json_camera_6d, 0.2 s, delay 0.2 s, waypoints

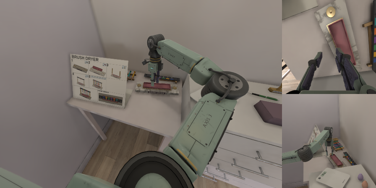R 91 -83 648, 6 75 66, 51 -59 62, 40. Base. Camera 511, 0 -71 -71
{"arm": {"position": [0.091, -0.083, 0.648], "rotation": [-0.856, -0.302, 0.419, 0.513, -0.590, 0.624], "gripper": 0.040}, "base": [0.000, 0.000, 0.000]}

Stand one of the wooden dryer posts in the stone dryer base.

{"arm": {"position": [0.055, -0.016, 0.606], "rotation": [-0.429, -0.570, 0.701, 0.898, -0.185, 0.399], "gripper": 0.029}, "base": [0.000, 0.000, 0.000]}
